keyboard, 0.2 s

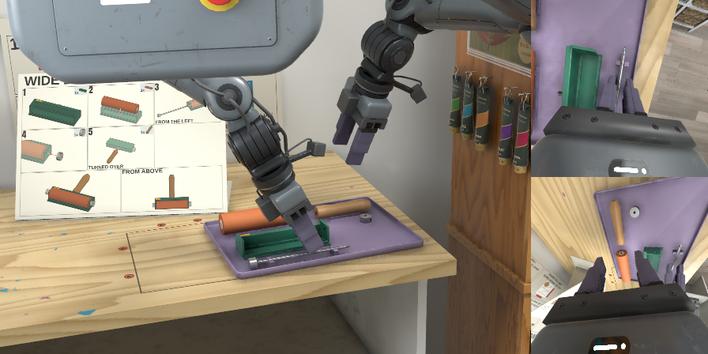R 130 451 1442, -30 92 25, 30 34 -89, 52. L 52 566 1296, 42 90 13, 30 0 -95, 17. Base. Camera 1444, -1 33 94, 100 4 0

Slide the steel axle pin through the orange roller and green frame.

L> f8
